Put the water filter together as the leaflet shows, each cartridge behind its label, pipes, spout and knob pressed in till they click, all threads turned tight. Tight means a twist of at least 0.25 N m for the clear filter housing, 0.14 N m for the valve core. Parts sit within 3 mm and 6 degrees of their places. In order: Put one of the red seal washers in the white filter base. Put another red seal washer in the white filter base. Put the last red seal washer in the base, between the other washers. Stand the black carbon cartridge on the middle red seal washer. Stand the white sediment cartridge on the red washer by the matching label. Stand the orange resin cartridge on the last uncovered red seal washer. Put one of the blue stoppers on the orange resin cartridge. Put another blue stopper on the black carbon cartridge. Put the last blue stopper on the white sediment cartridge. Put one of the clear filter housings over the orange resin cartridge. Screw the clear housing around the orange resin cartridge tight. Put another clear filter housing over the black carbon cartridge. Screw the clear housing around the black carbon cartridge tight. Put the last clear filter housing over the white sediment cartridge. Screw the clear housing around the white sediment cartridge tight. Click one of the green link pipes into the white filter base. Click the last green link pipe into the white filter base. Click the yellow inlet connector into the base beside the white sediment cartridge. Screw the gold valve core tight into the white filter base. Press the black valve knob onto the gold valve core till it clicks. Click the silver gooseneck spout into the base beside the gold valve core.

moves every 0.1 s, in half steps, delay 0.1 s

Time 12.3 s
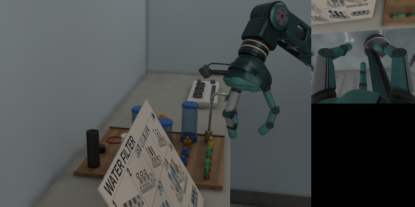C517 R543573461501600501571499570064t500460653i535520652m465520652e614539492

B569497448
B570496448
B569496448
B567496452
B563497456
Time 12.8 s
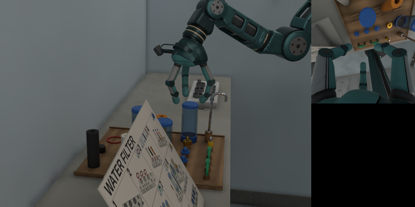C517 R519573519501600501583499555064t500460653i535520652m465520652e595539535

B558497459
B552498463
B545498469
B537498475
B528499480
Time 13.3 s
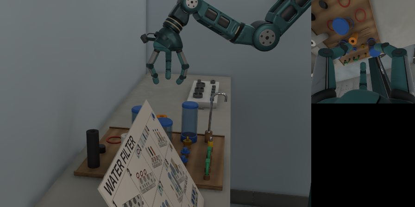C517 R508573565501600500590499543064t500460653i535520652m465520652e585539572

R503498493 B518499489
B508499496
hold
hold
hold
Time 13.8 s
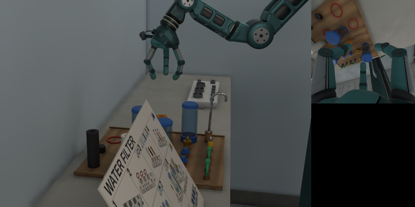C517 R507573574501600500592499540064t500460653i535520652m465520652e583539583

hold
hold
R492500501 B500500500
R482500499
R465500496
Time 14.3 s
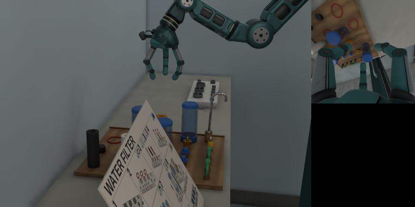C517 R505573574501600500592499540064t500460653i535520652m465520652e583539582

R453500496
R442500496
R441502498
R451500499
R465500498
